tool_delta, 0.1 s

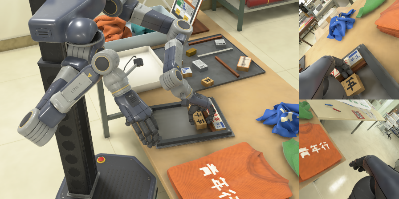R -54 797 910, 0 100 0, 72 0 -69, 96, tips 15 -12 123, 21 106 124, 4 106 125, -13 107 122, -28 104 102. L 163 1030 1228, 0 100 0, -99 0 -17, 48, tips 15 -15 124, 23 -78 125, 6 -78 124, -10 -40 63, -22 -39 58. Base. Camera 1063, -2 60 80, 100 4 0

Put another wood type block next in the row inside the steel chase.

R500500500r500500500 L499499498500500500503t500500500i500500500m500495501r500500501l501500501 B500500500
